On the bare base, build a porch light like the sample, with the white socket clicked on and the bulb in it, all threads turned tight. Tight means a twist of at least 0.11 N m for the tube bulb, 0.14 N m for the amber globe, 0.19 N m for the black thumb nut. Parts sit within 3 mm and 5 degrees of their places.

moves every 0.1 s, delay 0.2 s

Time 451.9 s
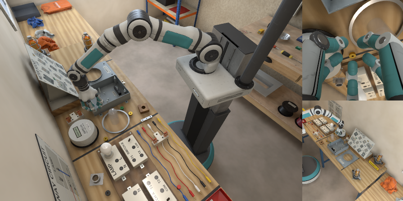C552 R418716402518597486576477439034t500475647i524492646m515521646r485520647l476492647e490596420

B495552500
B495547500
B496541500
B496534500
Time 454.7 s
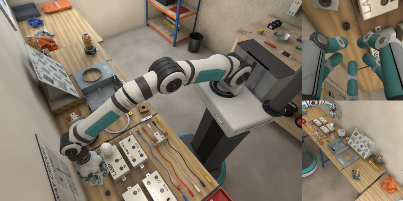C552 R441709305518597487576477439034t500475647i524492646m515521646r485520647l476492647e512603358

R501542498
R501535501
R500525502
R501518502
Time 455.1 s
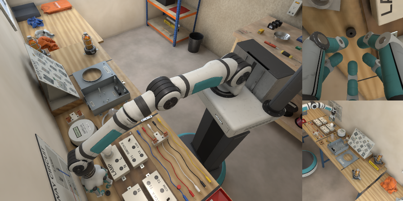C552 R441730300518597486576478439034t500475647i524492646m515521646r485520647l476492647e510623353

R501508502
R501502502
hold
hold
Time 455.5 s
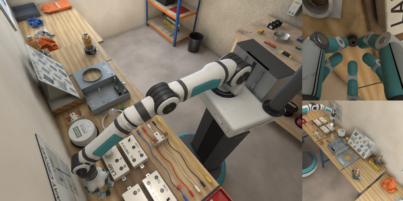C552 R441736300517597486576478439034t500475647i524492646m515521646r485520647l476492647e510627353

hold
hold
R502498502
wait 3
R502502500t500501500i499500500m500499500r501499500l502501500
